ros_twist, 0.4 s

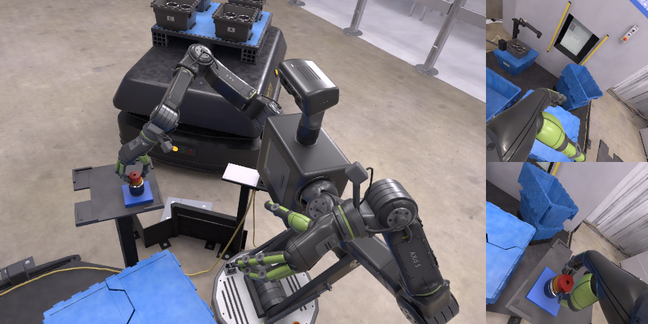R 516 -138 1022, 0 -1 -100, 100 9 0, 33, tips 15 23 124, 24 71 125, 6 71 126, -10 40 66, -21 39 59. L 337 379 1340, 57 -70 -43, -65 -70 28, 96, tips 15 12 123, 21 -106 124, 4 -106 125, -13 -107 122, -28 -104 102. Base. Camera 528 706 1840, -30 -68 -67, -94 32 10

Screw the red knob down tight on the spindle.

right_twist: {linear: {x: 0.000, y: 0.000, z: 0.000}, angular: {x: -0.01, y: -0.02, z: 0.71}}
right_gripper: {position: 0.016}
right_thumb: {thumb_x: 0.000, thumb_y: 0.016, thumb_z: 0.000}
right_index: {index_x: 0.000, index_y: -0.019, index_z: 0.000}
right_middle: {middle_x: 0.002, middle_y: -0.009, middle_z: 0.001}
right_ring: {ring_x: 0.000, ring_y: 0.000, ring_z: 0.000}
right_little: {little_x: 0.000, little_y: 0.000, little_z: 0.000}
left_twist: {linear: {x: 0.001, y: -0.001, z: 0.000}, angular: {x: 0.00, y: 0.00, z: 0.00}}
left_gripper: {position: 0.096}
left_thumb: {thumb_x: 0.000, thumb_y: 0.000, thumb_z: 0.000}
left_index: {index_x: 0.000, index_y: 0.000, index_z: 0.000}
left_middle: {middle_x: 0.000, middle_y: 0.000, middle_z: 0.000}
left_ring: {ring_x: 0.000, ring_y: 0.000, ring_z: 0.000}
left_little: {little_x: 0.000, little_y: 0.000, little_z: 0.000}
cmd_vel: {linear: {x: 0.000, y: 0.000}, angular: {z: 0.000}}
